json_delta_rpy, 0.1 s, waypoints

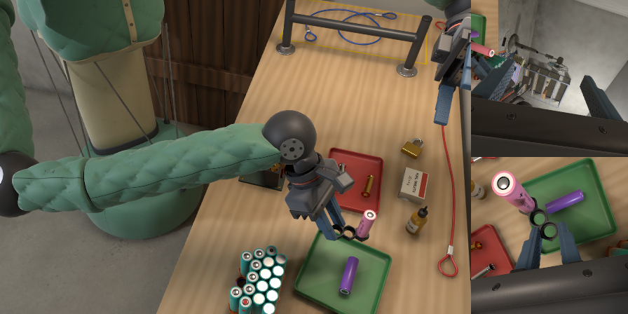R 914 168 88, 49 25 -83, 45 -89 0, 24. L 913 348 322, 63 -74 -25, 20 -16 97, 92. Camera 1182 -189 777, -56 31 -77, 48 88 0

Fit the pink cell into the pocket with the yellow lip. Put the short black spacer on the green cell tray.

{"right": {"position": {"x": -1.4, "y": -5.1, "z": -30.7}, "rotation": {"roll": -0.2, "pitch": 0.0, "yaw": -0.4}, "grip": 0.00}, "left": {"position": {"x": 0.3, "y": -0.8, "z": 0.1}, "rotation": {"roll": -0.2, "pitch": 0.0, "yaw": -0.1}}}
